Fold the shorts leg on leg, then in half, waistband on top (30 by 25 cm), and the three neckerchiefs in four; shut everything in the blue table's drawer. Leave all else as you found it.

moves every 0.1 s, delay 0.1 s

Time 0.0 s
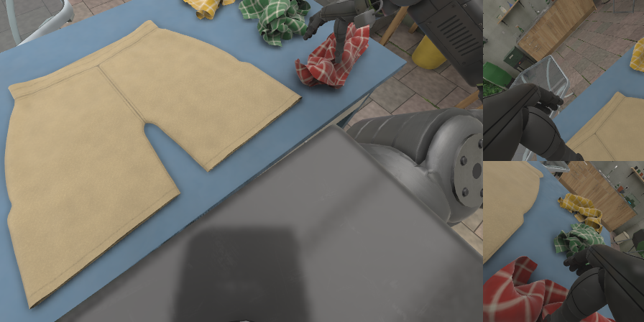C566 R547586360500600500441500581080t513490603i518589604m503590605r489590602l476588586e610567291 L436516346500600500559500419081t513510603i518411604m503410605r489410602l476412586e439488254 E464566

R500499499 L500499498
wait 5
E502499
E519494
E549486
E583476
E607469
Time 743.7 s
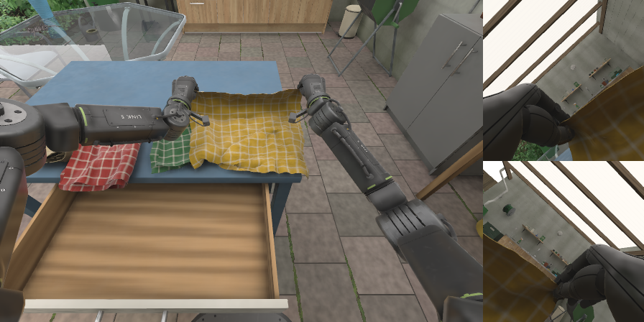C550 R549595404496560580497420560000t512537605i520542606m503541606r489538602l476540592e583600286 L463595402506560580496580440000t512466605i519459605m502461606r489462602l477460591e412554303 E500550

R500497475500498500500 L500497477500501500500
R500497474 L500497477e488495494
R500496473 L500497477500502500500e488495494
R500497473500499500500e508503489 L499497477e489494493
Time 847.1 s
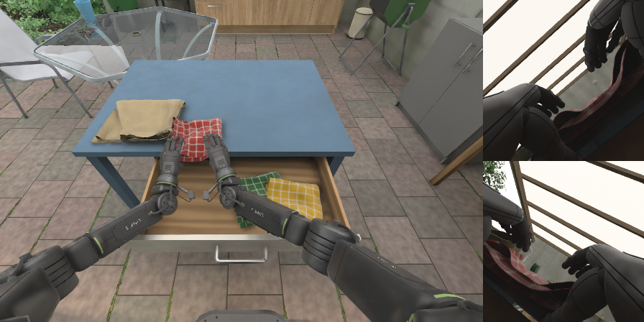C550 R473634376463538585485408535074t513496605i518583605m503582605r489583602l477582589e545611285 L448637376507538592497593462074t513504605i518417605m503418605r490417602l476417588e408609270 E500550

R501490499 L501488497
R501490498 L501488496
R501489498 L501488496
R501490498 L501489496
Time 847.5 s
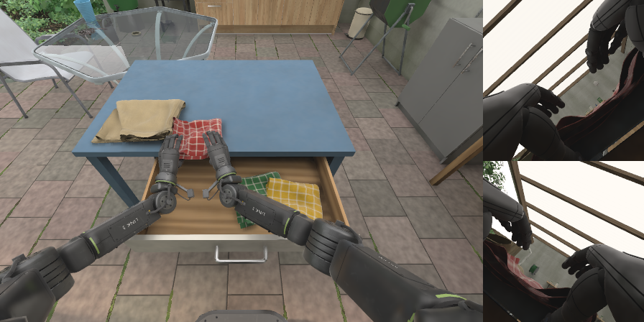C550 R473631375463538585485407535074t513496605i518583605m503582605r489583602l477582589e546611284 L448633375507538592497593462074t513504605i518417605m503418605r490417602l476417588e407608269 E500550

R501491498 L501490496
R501493498 L501491497
R501493498 L501493497
L501495498
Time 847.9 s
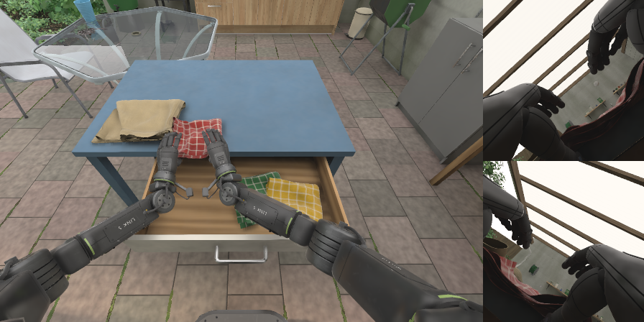C550 R473629375463538585485407535074t513496605i518583605m503582605r489583602l477582589e548611284 L448631374507538592497593462074t513504605i518417605m503418605r490417602l476417588e405608268 E500550

hold
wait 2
R501498500 L501497500
R501496500 L501495501
R501495500 L501492502
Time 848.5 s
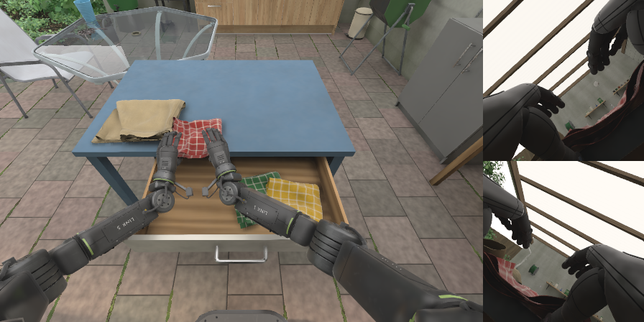C550 R473628375463538585485407535074t513496605i518583605m503582605r489583602l477582589e548611284 L449630374507538592497593463074t513504605i518417605m503418605r490417602l476417588e405608268 E500550

R501494500 L501491502
R500494501 L501491502
L500492501
R500496500
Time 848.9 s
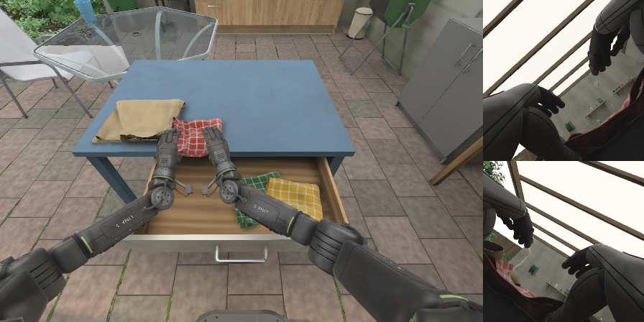C550 R473627376463538585485407535074t513496605i518583605m503582605r489583602l477582589e548611284 L449627375507538592497593463074t513504605i518417605m503418605r490417602l476417588e404607268 E500550

hold
L501498499
hold
hold
hold
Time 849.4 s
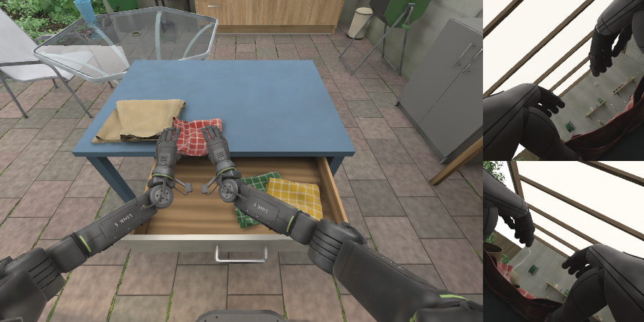C550 R473626376463538585485407535074t513496605i518583605m503582605r489583602l477582589e548611284 L448627376507538592497593463074t513504605i518417605m503418605r490417602l476417588e404607268 E500550

hold
hold
L502499499
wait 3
R501500499t500503500i500497500m500497500r500497500l500497501 L501500499t500498500i500504500m500503500r500502500l501502501
R502501498t500505500i500495500m500495500r500494500l500495502 L501501499t500495500i500506500m500505500r500504500l501504502
R502502498i500495500m500495500l500495502 L501502498i500506500m500505500r500504500
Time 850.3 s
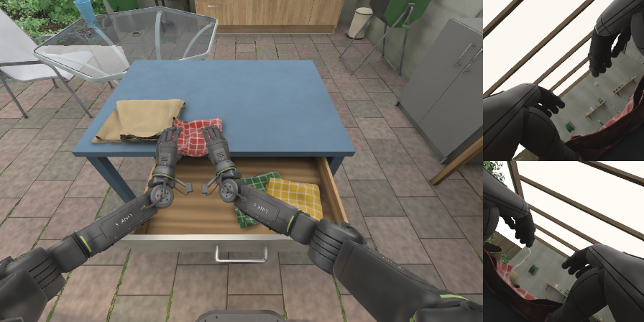C550 R473626376463538585485407535070t513498605i518581605m503581605r489581602l477579590e548611284 L449627376507538592497593463071t513503605i517420605m503419605r490418602l477418589e404607268 E500550

R502502498t500504500i500495500m500495500r500494500l500495501 L500502498499500500500t500496500i500506500m500505500r500504500l500504502
R501502498499500500500t500504500i500495500m500495500r500494500l500495500 L500502498t500496500i500506500m500505500r500504500l500504502
R501502498t500504500i500495500m500495500r500494500l500497500 L500502498t500496500i500506500m500505500r500504500l500504501
R501503498t500504500i500495500m500495500r500495500l499500499 L501502498t500496500i500506500m500505500r500505500l500505501
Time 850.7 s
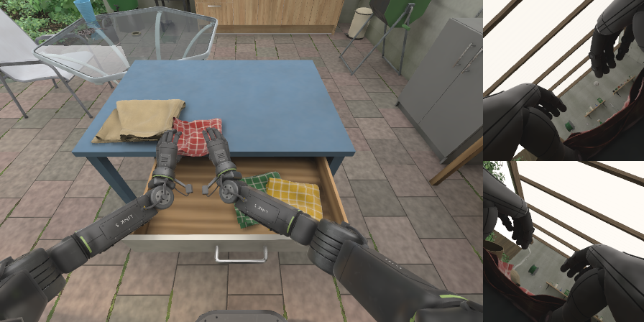C550 R473627376463538585485408535059t513503605i518574605m503574605r490573602l478569593e548611284 L449628375507538592497592462058t513497605i517428605m503426605r490423602l477424591e404607268 E500550

R502503498t500504500i500495500m500495500r500495500l499502498 L501503498t500496500i500505500m500505500r500505500l500504500
R502503498500500499500t500504500i500495500m500495500r500495500 L501502499499500500500t500496500i500505500m500505500r500505500l499502499
R501502498t500504500i500495500m500495500r500495500 L501502499t500496500i500505500m500505500r500505500l499499499
R501502498499500499500t500504500i500495500m500495500r500495500l500498499 L501502498t500496500i500505500m500505500r500505500
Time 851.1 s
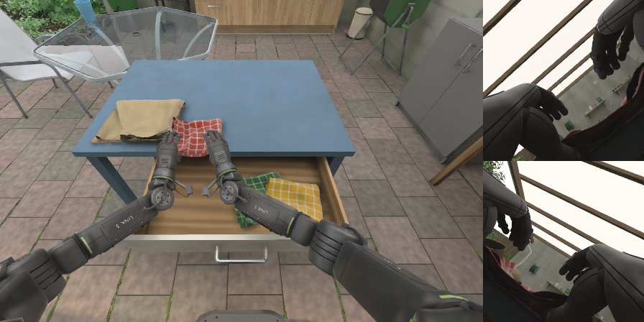C550 R473628375464539585485408536048t513507605i518568605m503568605r490567602l477570592e548612284 L449629375507539592497592461047t513493605i517435605m503432605r490430602l477431593e404607268 E500550

R501502498t500505500i500495500m500495500r500495500l500495500 L501502498t500496500i500505500m500505500r500505500l500502499
R502502498t500505500i500495500m500495500r500495500l500494500 L501502498t500496500i500505500m500505500r500505500
R502502498t500505500i500495500m500495500r500495500l500494500 L501502498t500495500i500505500m500505500r500505500l500504500
R502503498t500505500i500495500m500495500r500495500l500494500 L501502498499500500500t500495500i500505500m500505500r500505500l500505500
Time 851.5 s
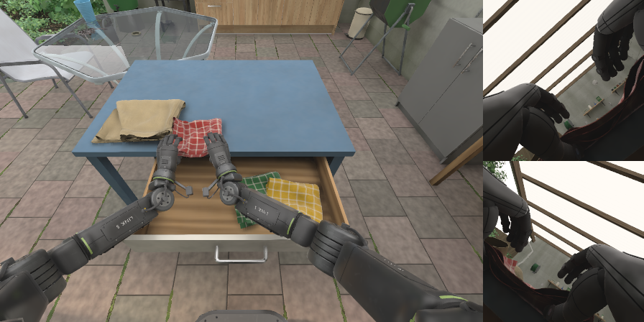C550 R473629375464540584484408536036t513513605i518561605m503562605r490561602l477564591e548612284 L449630375507539592497592461036t513488605i517441605m503438605r490436602l477432592e405608268 E500550

R501503498499500500500t500505500i500495500m500495500r500495500l500495500 L501502498t500495500i500505500m500505500r500505500l500505500
R501502498t500505500i500495500m500495500r500495500l500495500 L501502498t500495500i500505500m500505500r500505500l500505500
R501502498t500505500i500495500m500495500r500495500l500495500 L500502498t500495500i500505500m500505500r500505500l500505500
R501502498t500505500i500495500m500495500r500495500l500495500 L501502498t500495500i500505500m500505500r500506500l500505500
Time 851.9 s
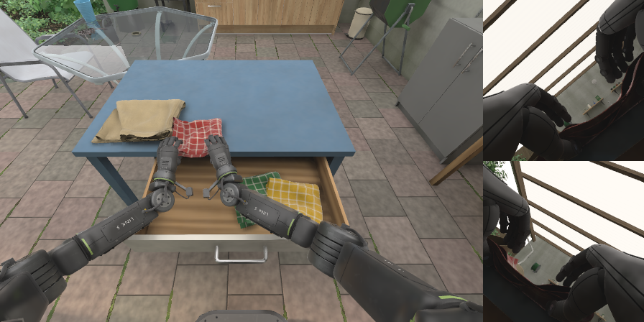C550 R473631375464540584484409537024t513518605i518555605m503555605r490554602l477557591e548612283 L449631374507540591497592460024t513482605i517447605m503445605r490442602l477439592e405608267 E500550

R502502498t500506500i500495500m500495500r500495500l500495500 L501502499499500501500t500494500i500505500m500505500r500506500l500505500
R501502498t500506500i500495500m500495500r500495500l500495500 L501502499t500494500i500505500m500505500r500506500l500505500
R502502498499500500500t500506500i500495500m500495500r500495500l500495500 L500502499t500494500i500505500m500505500r500506500l500505500
R501502498t500506500i500494500m500495500r500495500l500495500 L500503498t500494500i500505500m500505500r500506500l500505500
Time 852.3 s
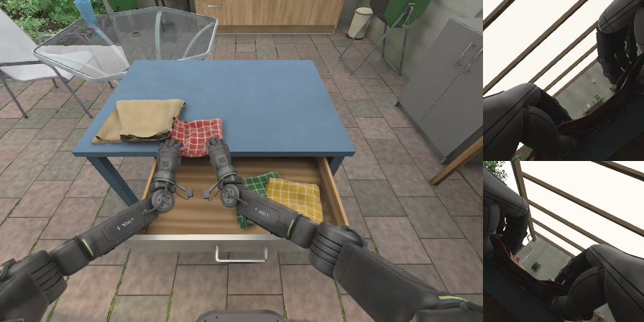C550 R474632374464541584484409537011t513525605i518549606m503549605r490548602l477551592e548612283 L449632374507541591496591459011t513475605i517453605m503451605r490450602l477445592e405608267 E500550

R501502499t499506500i500494500m500495500r500495500l500495500 L501503498t500494500i500506500m500505500r500506500l500505500
R501503499t499506500i500494500m500495500r500495500l500495500 L501503498499500500500t500494500i500506499m500505500r500506500l500505500
R501503498t500506500i500494499m500494500r500495500l500495500 L501502498t500494500m500505500r500506500l500505500
R502502498499500499500t500508499i499494498m500494499r500495500l500495500 L501502498t500492499i500504498m500506499r500506499l501505500
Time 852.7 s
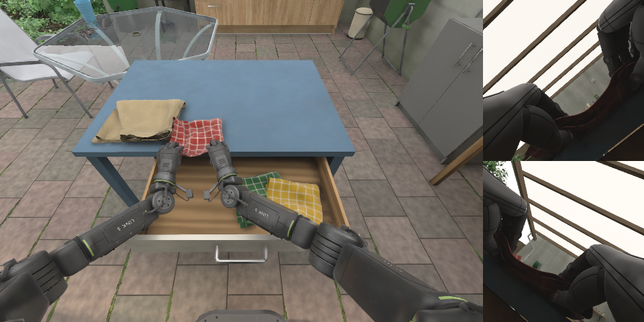C550 R474633374464541584484409538001t513530606i518543606m503544606r489542602l476545592e548612283 L449633374507542591496591459001t513471605i518458606m503457606r490457603l476451592e405608267 E500550

R502502498t501509497i499494498m500497498l501496500 L501502498t500493498m500502499l501508500
Rt501518494i498489496m501495497 Lt501484494i499510496m501505497
Rt502525490i498485494m501493496 Lt502477490i498515494m501507496r500501500
Rt502524491 Lt502475489i498516493
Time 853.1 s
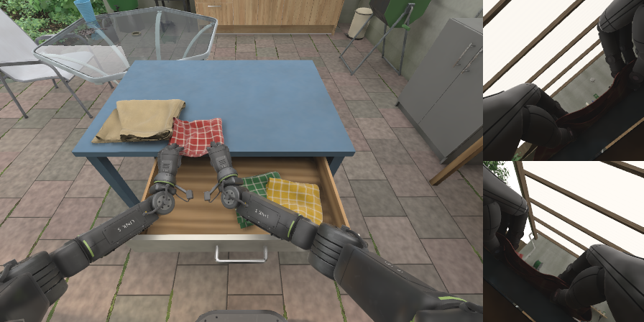C550 R474634374464542583483409539000t512530606i518543606m504542606r489539603l477540592e548613283 L448634374507542591496591458000t513469605i518456606m503458606r489461602l477459592e405609267 E500550

Rt502517494i499489495m500495497
Rt501515495i499490496m500495498
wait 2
R502499499 L502499499
R506499499 L506499499499500500500
R512499498 L512499499499501500500
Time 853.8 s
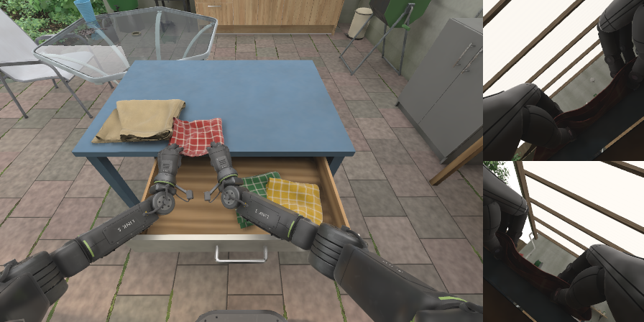C550 R474634374464543583483409539000t513531606i518543606m503543606r489539603l477540592e549613283 L449634374507542590496591458000t512469605i516457606m502458606r489461603l477460592e405609267 E500550

R518499498499501500500 L518498499
R523499498 L522498498499502500500
R525498498498501500500t501516495 L524497498498502500500
R526498498499501499500 L526497498
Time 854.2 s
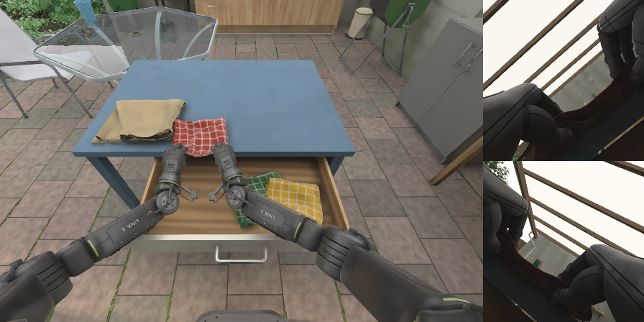C550 R480634373465543583483410540000t513531606i518543606m503542606r489539603l477540592e555614281 L454634373508543590496590457000t512469605i516457606m502458606r489461603l477460592e408610268 E500550

R527497498499501499500t501517494m501495497 L527497498498502500500
R527498498499501499500i498489496 L527498498
R526498498498501500500 L526498498498502500500e511503507
R525498498t501518494i499488495 L525498499
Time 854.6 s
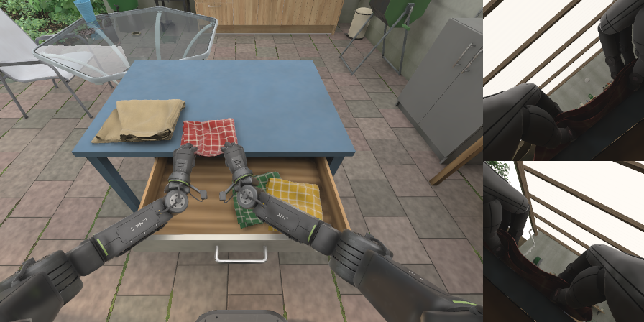C550 R488633373466545583483411542000t512531606i518543606m504543606r489539603l477540592e563615279 L463634373510545589495589455000t512469605i516457606m502458606r489461603l477460592e411612269 E500550

R522498498499501500500m500494497 L523498499499502500500
R519498498499501499500 L519498499
R513498498t501519493 L513498498499501501500
Rt501520493i495490496
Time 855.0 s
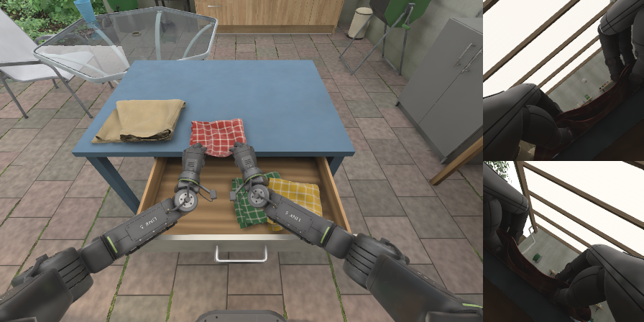C550 R495633372467547582483412544000t513530606i522542605m503543606r489539603l477540592e568615277 L470633373511546588494589454000t512469605i516457606m502458606r489461602l477460592e414613270 E500550

R502499499
Rt502521492i496489495
Ri498488495
Rt503522492m501493497
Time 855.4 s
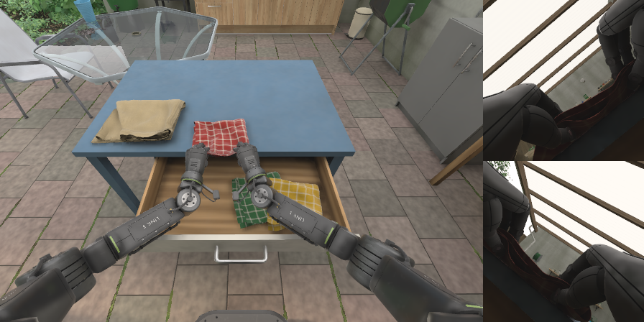C550 R496633372468547582483412544000t512531606i518543606m503542606r489539603l477540592e568615277 L471633372511547587493588453000t512469605i516456606m502458606r489461602l477460592e415613270 E500550

hold
Ri499487495
Rt503523491
R501499499i499487494
R505499499t503524490m501493496 L504499500
R509499500t503525490 L508499500
R512500500499501500500t502526490 L513499500500501500500
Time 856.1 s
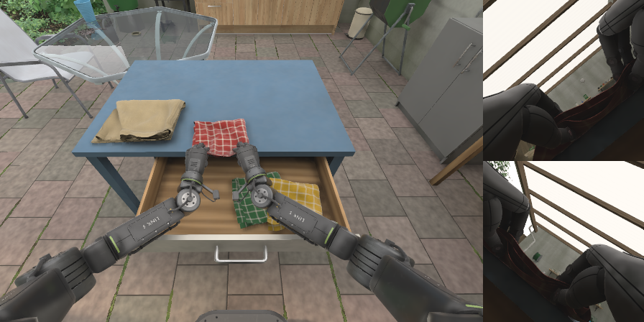C550 R497633372468547582483412544000t513529606i521540605m504542607r489539603l477540592e569615277 L472633373511547587493588453000t512469605i516457606m502458606r489461602l477460592e415613271 E500550

R515500500 L515499500499501500500
R516499500t502527489 L517499500
R517499500499501500500 L518499500499501500500
R519499500t502528489 L519499500499501500500
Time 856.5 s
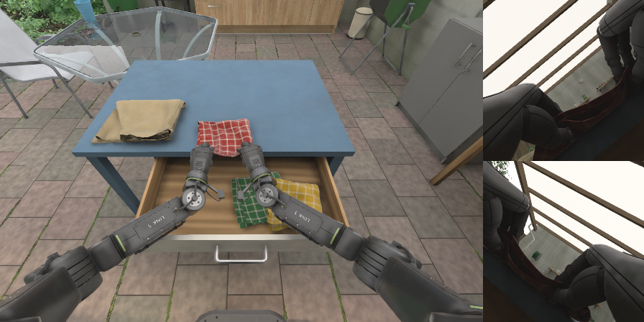C550 R502633373469548582483412545000t513529606i522539605m504543607r489539603l477540592e572615276 L476633373512548587493588453000t512469605i516456606m502458606r489461602l477460592e419614272 E500550

R520499499499501499500i494489495m500492496 L520499500499501500500
R522499499499502499500t502528488 L521499500499501500500
R522499499 L523499499499502500500
R523499499499502500500m500491495 L524499499
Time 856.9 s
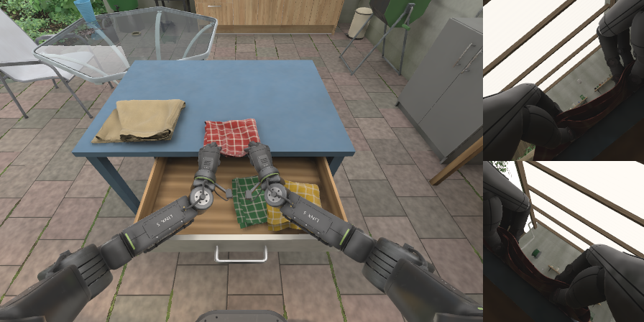C550 R508633373470549582483413546000t513530606i521540605m504543607r489539603l477540592e577614274 L483633373513549586493587452000t512469605i516456606m502458606r489461602l477460592e423615273 E500550

R524499499 L524499499498502500500
R525499499499501500500 L525499499
R525499498499501499500 L526499498498502501500
R526500498498502499500 L527499498e517500507
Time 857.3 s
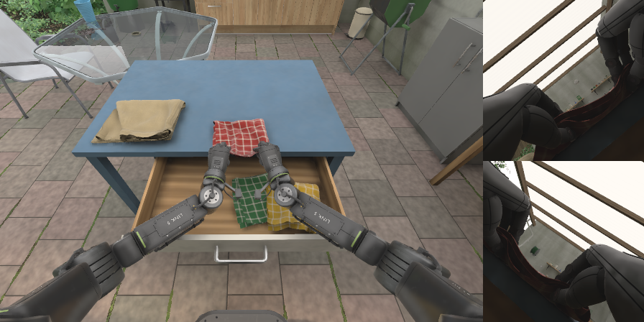C550 R516633373471550582484413547000t513530606i521540605m502542606r489539603l477540592e583613272 L491633373515550585492586450000t512469605i516456606m502458606r489461602l477460592e429616274 E500550

R526499497 L526499498499502501500e517499507
R527499497 L527499497498502500500e518500507
R528499498499502499500 L527499497e519500506
R528499497498502499500 L528499497498502500500
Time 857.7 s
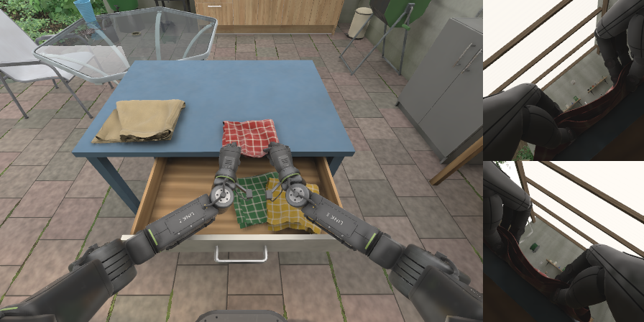C550 R525633372473552581484414549000t513530606i521540605m502542606r489539603l477540592e588611269 L500633372516552584490585449000t512469605i516456606m502458606r489461602l477460592e434616276 E500550

R528499497 L529498497498502500500
R530499496498501499500 L530498496498502500500
R531498495498501499500 L531498495498502501500
R532498494498501499500 L532498494497502501500
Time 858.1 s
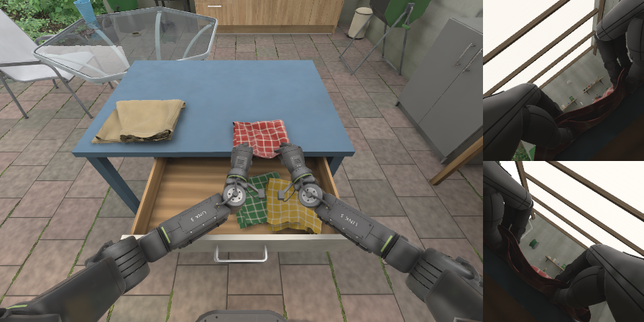C550 R535633371475554580484416551000t513530606i521540605m502542606r489539603l477540592e595608266 L510633372518554582489584447000t512469605i516456606m502458606r489461602l477460592e441617278 E500550

R532497493497501500500 L532498493497502501500
R531497493e522486492 L530498493497502500500
R529497492497500499500 L527497492498502500500
R524497492 L523497492498502500500
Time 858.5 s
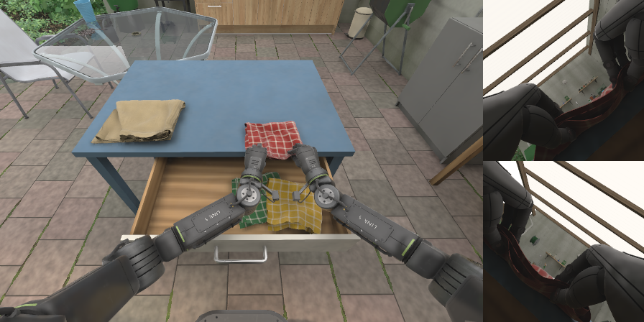C550 R545633369476556579484417554000t513530606i521540605m502542606r489539603l477540592e602604263 L520633370519557580487583445000t512469605i516456606m502458606r489461602l477460592e448617278 E500550

R520498492497501499500 L519497492497502501500
R515497491497500499500 L514497492497502501500
R511496490496500498500 L510496491496503501500
R508496489496499498500 L507496488496503501500
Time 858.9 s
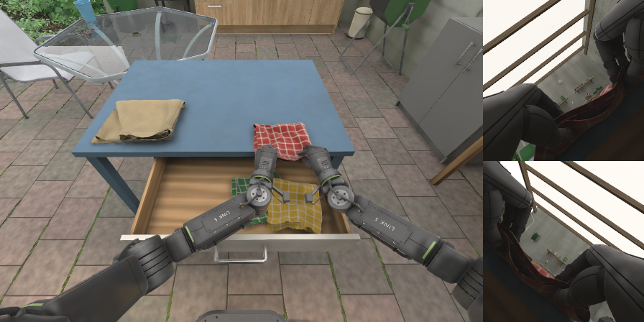C550 R552632366477559577483420557000t513530606i521540605m502542606r489539603l477540592e606600260 L527632367520559578485581443000t512469605i516456606m502458606r489461602l477460592e451617278 E500550

R506496487496498498500 L506496486495503501500
R505496484496498498500 L505496484495503501500
R505495482496498498500 L504495483496503501500e493501499
R503495481496498499500 L503495482496503501500
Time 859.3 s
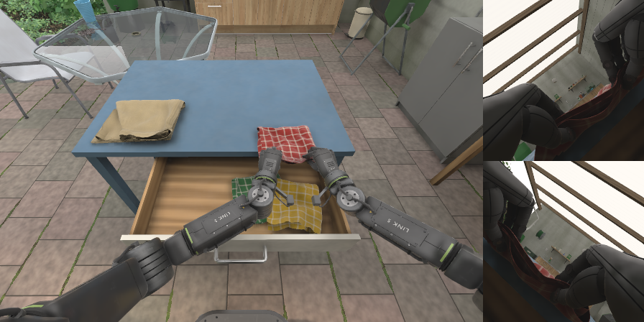C550 R554631362477563574481423560000t513530606i521540605m502542606r489539603l477540592e611597257 L529631363522564574482577439000t512469605i516456606m502458606r489461602l477460592e450618277 E500550

R502495481496498499500 L502495481496503501500
R502495480496498499500 L501495480496503501500
R502495480496498498500 L501495480496502501500
R501495480 L500495480497502501500
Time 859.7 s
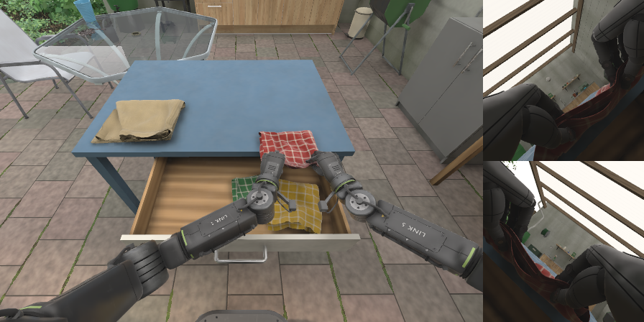C550 R556630356476567570479426564000t513530606i522540605m502542606r489539603l477540592e615592254 L530630356523567570479574436000t512468605i516456606m502458606r489461602l477460592e447618275 E500550

R500496481497499499500 L500496481497502501500
R499496482497499499500 L499496482497502501500
R499496482497499499500 L499496482497502501500
R499496483497499499500 L498496483
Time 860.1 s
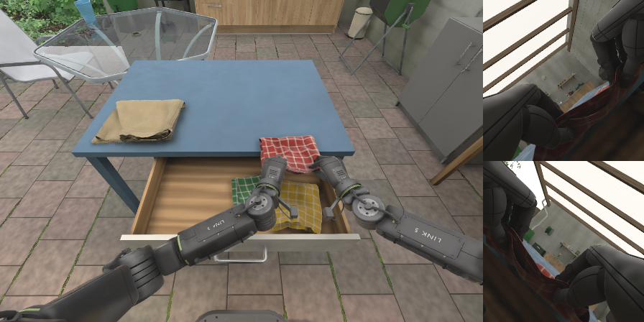C550 R556629350476570567477428566000t513530606i522540605m502542606r489539603l477540592e618588252 L531629350524570567476571434000t512468605i516456606m502458606r489461602l477460592e445620273 E500550

R499496485497499499500 L498497485498501501500
R499497490 L498497490
L499498495499501500500
R499499498
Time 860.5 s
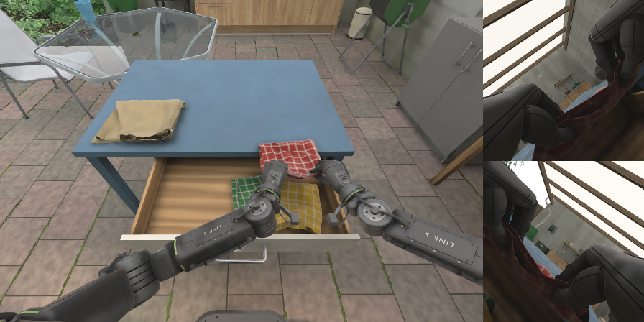C550 R556628345476572565476431568000t513530606i522540605m502542606r489539603l477540592e620585250 L530628346524572565475570433000t512468605i516456606m502458606r489461602l477460592e444620272 E500550

hold
hold
hold
L498499499
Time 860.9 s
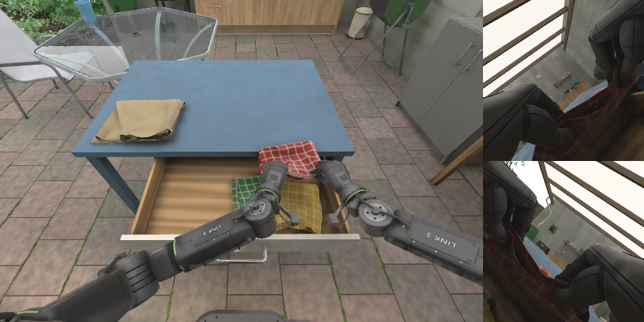C550 R556628345476572565475431568000t513530606i522540605m502542606r489539603l477540592e620585250 L530628346525572565474569433000t512468605i516456606m502458606r489461602l477460592e444620272 E500550

R498499499 L497499500
hold
R498499499
L498499499
hold
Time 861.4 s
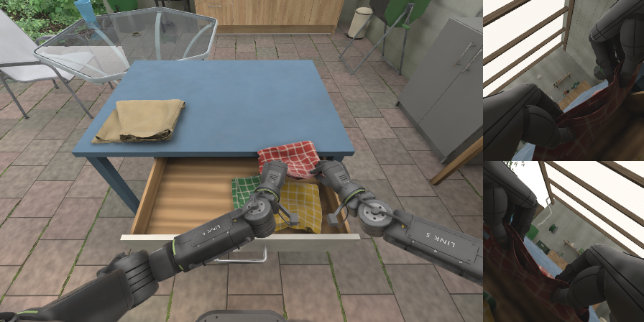C550 R555628345476572565475431568000t513530606i522540605m502542606r489539603l477540592e620585250 L530628346525572565474569433000t512468605i516456606m502458606r489461602l477460592e443620272 E500550

hold
hold
hold
hold
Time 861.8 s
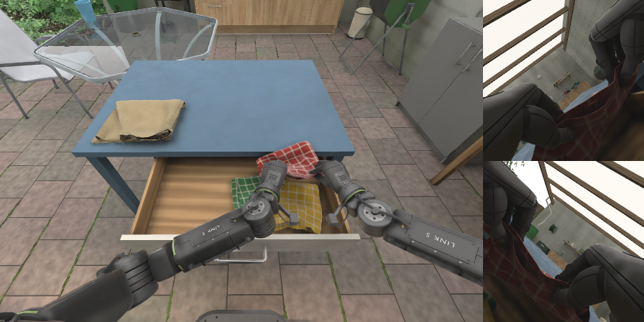C550 R555628345476572565475431568000t513530606i522540605m502542606r489539603l477540592e620585250 L530628346525572565474570433000t512468605i516456606m502458606r489461602l477460592e443620272 E500550

hold
hold
hold
hold
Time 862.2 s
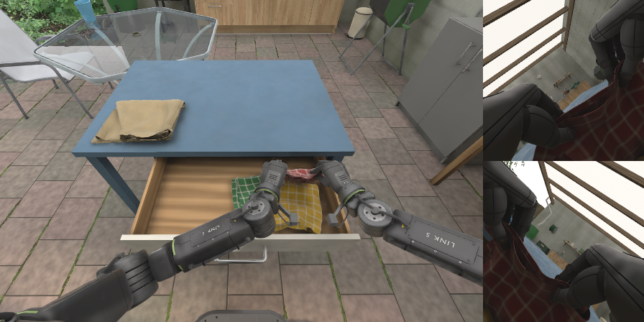C550 R555628345476572565475431568000t513530606i522540605m502542606r489539603l477540592e620585250 L530628346525572565474569433000t512468605i516456606m502458606r489461602l477460592e443620272 E500550

hold
hold
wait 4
R499501496499499499500 L499500497498500501500
R499503494497499498500 L499502495497501502500
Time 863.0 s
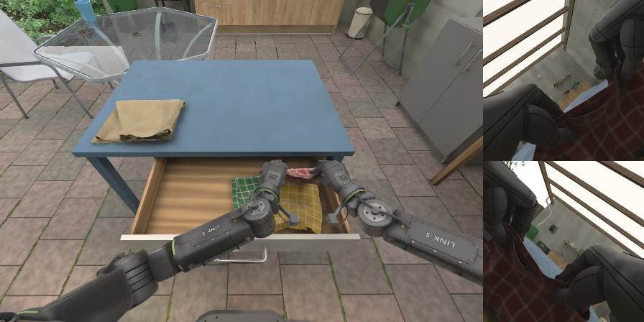C550 R555628345476572565475431568000t513530606i522540605m502542606r489539603l477540592e620585250 L530628346525572565474569433000t512468605i516456606m502458606r489461602l477460592e443620272 E500550

R499505492495498497500 L499504492495502502500
R499506491493498497500 L499506490494502503500
R499508490492498497500 L498508489492502503500e495497504
R499508489491498496500 L498509489491502504500
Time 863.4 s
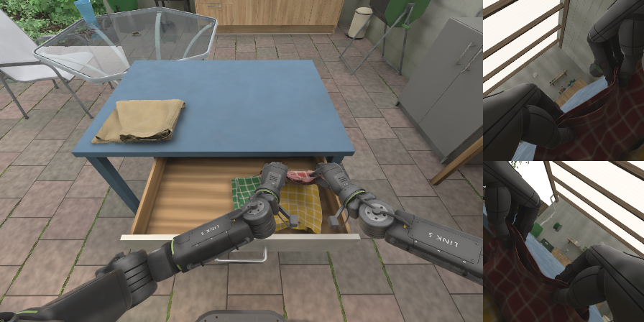C550 R555630343476576561473434570000t513530606i522541605m502542606r489539603l477540592e621584250 L530629344524575561472566430000t512468605i516456606m502458606r489461602l477460592e442620272 E500550

R498510488491498496500 L498510488490503504500
R499510487490498496500i494487494 L498511487490503504500
R499512486489498495500 L499512486490503504500
R499513486489497495500 L499512486489503504500
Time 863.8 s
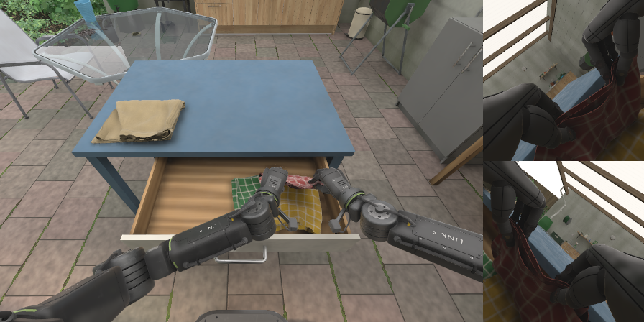C550 R555634339479583551468445577000t513530606i521541605m502542606r489539603l477540592e622580251 L529634340521583551466555424000t512468605i516456606m502458606r489461602l477460592e441619273 E500550

R498513486489497495500 L498513486489503505500
R498514486489497495500 L498514486488503505500
R498515485489498494500 L498515486489503505500
R499516485489498494500 L498515486489503505500
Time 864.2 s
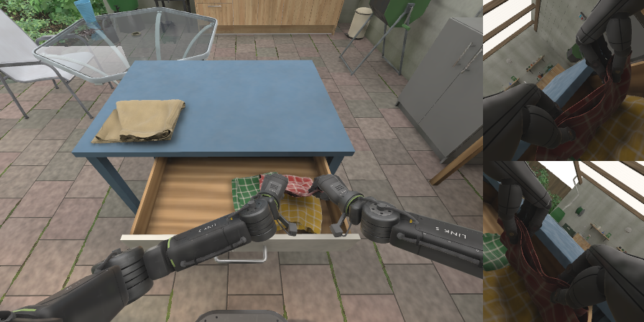C550 R554639334482590540463456582000t512530606i520542605m502542606r489539603l477540592e622578253 L529639335518590539461543419000t512468605i516456606m502458606r489461602l477460592e441619274 E500550

R499516485489498494500 L498515486489502505500
R499516486489498495500 L498516486489502505500
R498515487489498495500 L498516487489502505500
R499515489490498495500 L498515489490502505500
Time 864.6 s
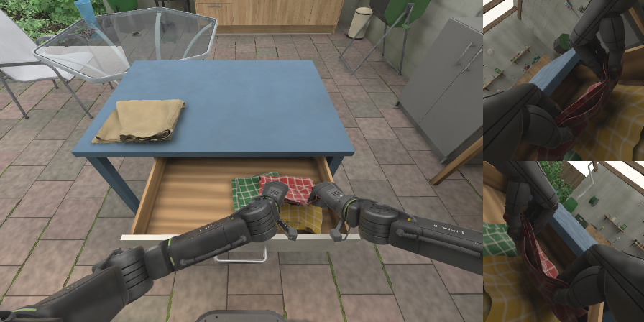C550 R554644329486595528459469586000t513530606i520542605m503542606r489538603l477540592e622576255 L529644330514595527457531415000t512468605i516456606m502458606r489461602l477460592e441619274 E500550

R499515490490498495500 L499514490491502505500
R499515491491499495500 L499513491491501505500
R499513492491499495500 L499513493491501505500e504497506
R499512494492499495500e496498513 L498512494492501504500
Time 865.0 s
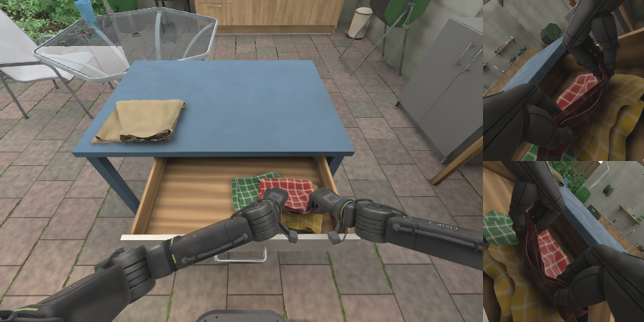C550 R554650326491598517456481588000t513530606i520542605m503541606r489538603l477540592e621577258 L529650326509598517454519413000t512468605i516455606m502458606r489461602l477460592e443619275 E500550

R499511495493499495500 L498511495493501504500
R499509496494499496500 L498509496494501503500
R500506497 L498506498
hold
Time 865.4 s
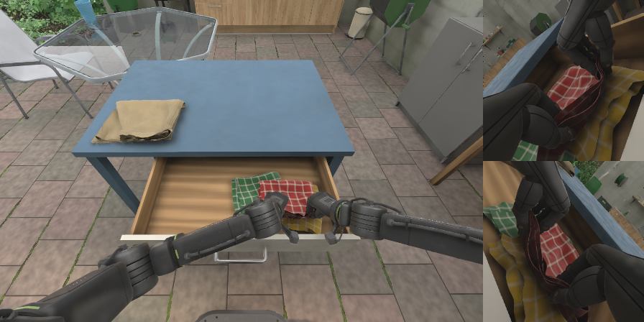C550 R553653324495599509455490589000t513530606i520542605m503541606r489538603l477540592e620576261 L529653325505600509452510413000t513468605i516455606m502458606r489461602l477460592e443618276 E500550

hold
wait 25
R500499499t502527489m501493497 L498499499t502477490
R501498498t501517493i498495497m501501498r499507501l497506501 L498498498t501487494i501508497m501499498r499493501l498494501
R501497498t500498498i499510501m500515501r499517501l497517502 L497497498501499500500t500506499i502489501m500485500r499483501l497485502
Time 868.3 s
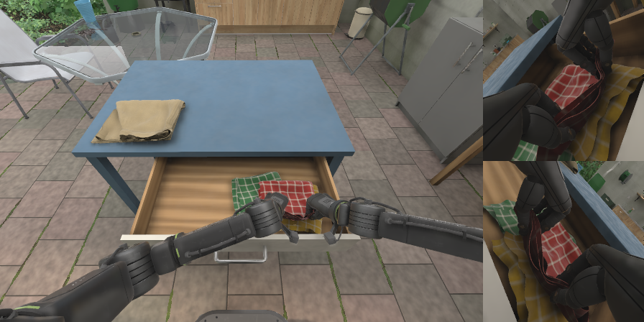C550 R553654323495600508455491589000t513530606i520543606m502542606r489540603l477541592e620576261 L529654324505600508452509413000t513467605i517455606m502457606r489460603l477459592e443618276 E500550

R501497498t500483499i498520500m500526501r500524500l500526500 L497497497t500519500i501481500m500476501r499475500l499475500
R500497498t500479499i499520499m501520499r501522500 L497496497t499522500i500481499m501481499r500483499
R500497497501500500500t500484500i498516499m501511498r501512499 L498497497501500500500i500487498m501489499r502491499
R500496497t500494500r501505499l501505499 L498497497t500506500i500494499r501494499l502494499
